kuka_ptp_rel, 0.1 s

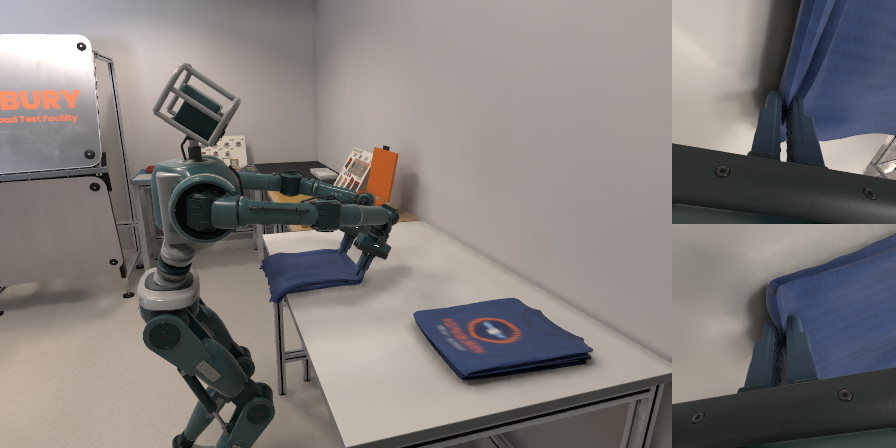R joints 86 11 -102 47 -69 99 126, 515 -108 30, -45 1 -90, -90 1 45, 7. L joints 83 8 -96 44 -75 102 -54, 520 99 29, -44 0 -90, -90 -1 44, 7. Torso joints 351. Base. Camera 74 -1347 581, 27 92 -28, 96 -28 -1

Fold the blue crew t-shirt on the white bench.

R: PTP_REL {A1 -0.16, A2 -0.36, A3 -0.04, A4 -0.82, A5 -0.01, A6 0.15, A7 -0.43}
R: GRIP(4.2)
L: PTP_REL {A1 -0.12, A2 -0.40, A3 -0.05, A4 -0.88, A5 -0.04, A6 0.11, A7 -0.48}
L: GRIP(5.8)
SET_base({forward -1.3, left 0.0, turn_left 0.00})
